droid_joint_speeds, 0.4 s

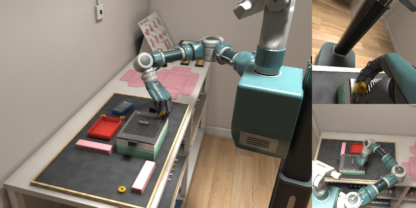R joints 87 47 -92 96 122 -97 -106, 429 -151 113, -1 -1 -100, -92 40 0, 21, tips 15 28 125, 24 62 125, 6 64 125, -10 42 56, -22 41 52. Torso joints 650. Base. Camera 20 855 743, 35 -81 -48, -91 -41 2

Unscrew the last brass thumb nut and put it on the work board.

[0.04, 0.64, -0.03, 0.52, -0.07, 1.21, 1.67, 0.67, 0.000, -0.018, -0.001, 0.000, 0.021, 0.001, 0.000, 0.020, 0.001, 0.000, 0.001, 0.006, -0.002, 0.000, 0.003, -0.009, 0.000, 0.000, 0.000]
